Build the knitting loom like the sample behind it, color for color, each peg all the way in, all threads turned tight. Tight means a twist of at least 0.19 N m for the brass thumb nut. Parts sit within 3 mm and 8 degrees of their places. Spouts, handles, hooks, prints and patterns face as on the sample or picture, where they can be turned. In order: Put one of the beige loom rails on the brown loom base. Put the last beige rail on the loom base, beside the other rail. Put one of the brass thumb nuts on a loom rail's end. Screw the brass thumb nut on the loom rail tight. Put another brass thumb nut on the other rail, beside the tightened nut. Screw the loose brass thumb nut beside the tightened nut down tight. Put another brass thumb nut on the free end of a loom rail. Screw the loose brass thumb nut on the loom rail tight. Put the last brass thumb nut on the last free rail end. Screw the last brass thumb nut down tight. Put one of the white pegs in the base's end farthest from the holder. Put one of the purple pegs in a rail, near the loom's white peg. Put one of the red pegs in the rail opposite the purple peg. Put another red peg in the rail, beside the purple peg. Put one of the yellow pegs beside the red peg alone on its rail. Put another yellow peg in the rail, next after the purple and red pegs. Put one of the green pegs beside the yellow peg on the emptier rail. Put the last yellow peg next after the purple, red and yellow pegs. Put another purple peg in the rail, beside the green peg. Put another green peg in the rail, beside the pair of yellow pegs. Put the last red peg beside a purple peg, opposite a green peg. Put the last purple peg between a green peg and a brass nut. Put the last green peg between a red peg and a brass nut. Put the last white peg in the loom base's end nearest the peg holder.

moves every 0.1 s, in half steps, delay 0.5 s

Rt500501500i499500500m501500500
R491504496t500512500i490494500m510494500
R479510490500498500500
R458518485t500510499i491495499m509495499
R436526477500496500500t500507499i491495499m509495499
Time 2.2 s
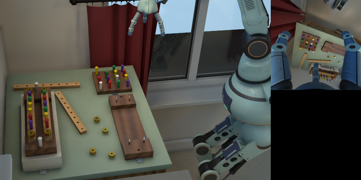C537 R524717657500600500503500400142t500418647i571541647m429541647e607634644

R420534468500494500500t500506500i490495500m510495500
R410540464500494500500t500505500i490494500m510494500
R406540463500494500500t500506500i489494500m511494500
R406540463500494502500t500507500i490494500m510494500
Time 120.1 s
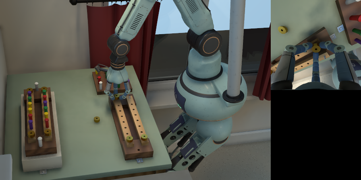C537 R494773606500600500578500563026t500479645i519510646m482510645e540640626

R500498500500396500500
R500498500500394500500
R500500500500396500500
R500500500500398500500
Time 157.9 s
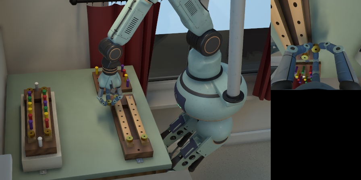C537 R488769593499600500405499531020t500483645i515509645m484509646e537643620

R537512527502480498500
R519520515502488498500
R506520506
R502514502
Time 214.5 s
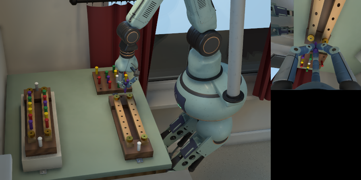C537 R503760606499600501400499505007t500489646i509505646m489506647e555632631

R507500396498490500500
R505502402498492500500
R503504420498494498500
R504506442498496498500
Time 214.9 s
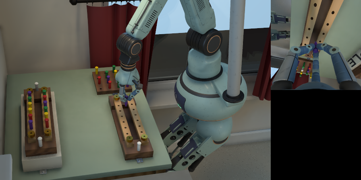C537 R504760586499600501400499499007t500489646i509505646m489506647e550636622

R503506462498496500500
R501506480
R500506490
R500506496498500500500
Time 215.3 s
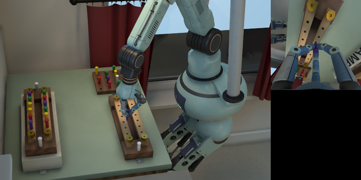C537 R506760561499600501400499492007t500489646i509505646m489506647e547641611

hold
hold
hold
R500510500
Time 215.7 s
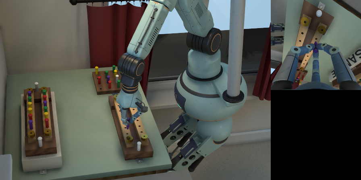C537 R506761552500600501401500489007t500489646i509505646m489506647e546644605

R500518502
R500518502
R498516500
R498514500
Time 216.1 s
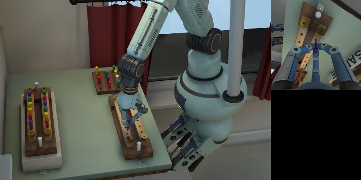C537 R506762551500600500401500489007t500489646i509505646m489506647e545644605

R500510500
Ri485491491m516489489
R500502500
hold
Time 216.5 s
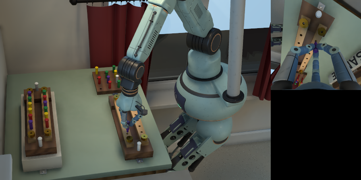C537 R506765551500600500401500489007t500489646i509505646m489506647e544645604

hold
hold
R500504500
R500508500
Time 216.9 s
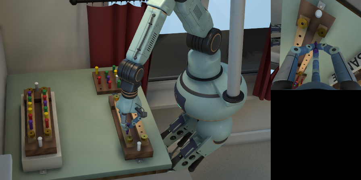C537 R506767551500600500401500489007t500489646i509505647m489506646e544646603

R500512500
R500514500
R500514500
R500516500
R500518500
R500518500
R500518502
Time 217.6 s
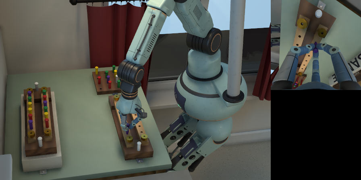C537 R506768551500600500401500489007t500489646i509504646m489505646e543647602

R500518502
R500516500
hold
hold
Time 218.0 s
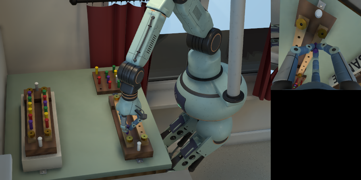C537 R506770551499600500401499489006t500489646i509504646m490505646e543647602

R500508502t500509495i488494493m511492493
R500506502t500503499i496498498m504497498
R500504502t500499500i501500500m499500500
R500502502t500497500i503501500m498501500
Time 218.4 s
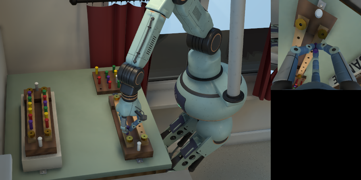C537 R506771551499600499401499489006t500489646i509504646m490505646e542648601

R500490500t500495500i504502500m496502500
R500474502t500492500i508505500m493504500
R497456516500496500500t500494500i507505500m495504500
R491448536500490500500t500497500i504503500m497502500
R484466565500484500500
R479488589502480500500
